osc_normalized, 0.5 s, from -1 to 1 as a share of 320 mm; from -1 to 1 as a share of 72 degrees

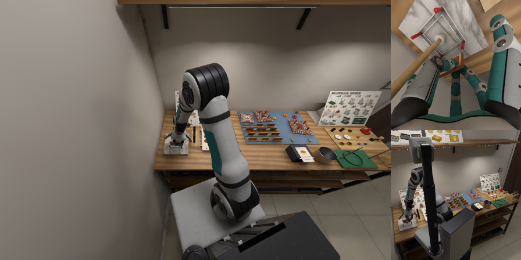R 527 100 977, 10 13 -99, -93 37 -5, 3, tips 0 -10 146, 89 -29 145, 6 8 146, -6 7 147, -93 -31 144. Base. Camera 14 161 1761, 58 -22 -78, -35 -94 0

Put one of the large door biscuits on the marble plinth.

[0.006, 0.006, -0.003, 0.002, 0.003, 0.005, 1.00, 0.000, 0.000, 0.000, 0.000, 0.000, 0.000, 0.000, 0.000, 0.000, 0.000, 0.000, 0.000, 0.000, 0.000, 0.000, 0.000, 0.000, 0.000]
